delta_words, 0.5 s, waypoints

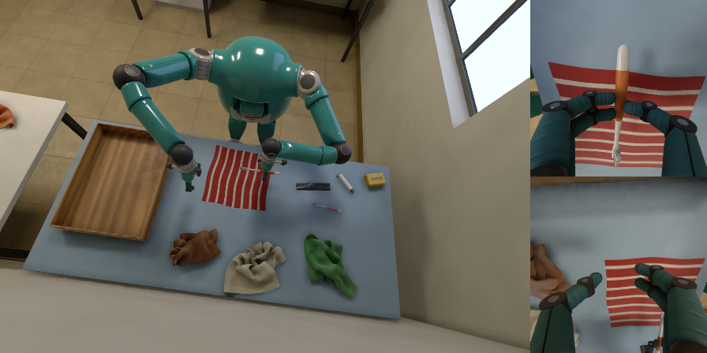R -200 965 363, 0 100 1, 12 -1 99, 45, tips 0 -32 145, 12 30 146, -12 30 146. L 105 1048 452, 0 100 0, -12 0 -99, 8, tips 0 14 130, 12 -11 130, -12 -10 130. Base. Camera 1117, 9 92 38, 99 -10 0

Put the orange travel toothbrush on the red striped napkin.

R right 0 close 1t500500500i500500500m500500500 L left 71 down 1 near 24 tipaway 0 close 8t500497498i500503499m500502499
